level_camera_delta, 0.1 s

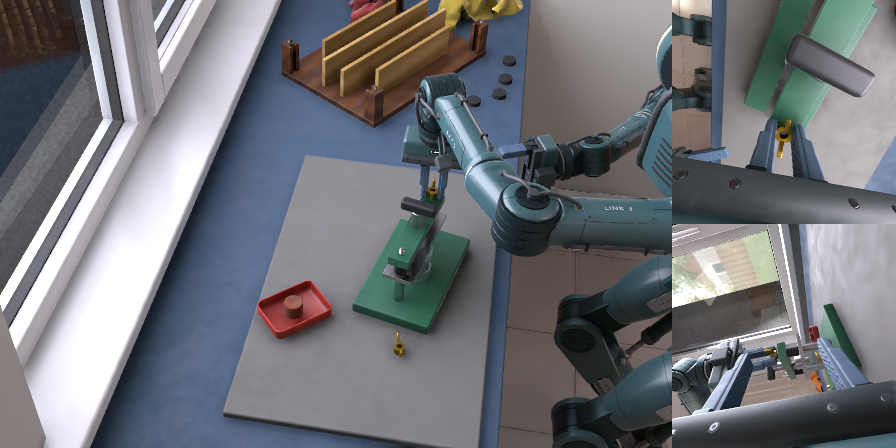R 296 1180 1380, -97 1 -23, 1 100 0, 76. L 180 1137 1284, 1 100 0, -98 0 20, 18. Base. Camera 1305, 1 69 72, 100 -1 0

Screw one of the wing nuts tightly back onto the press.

L500504500500508500482 B500500500
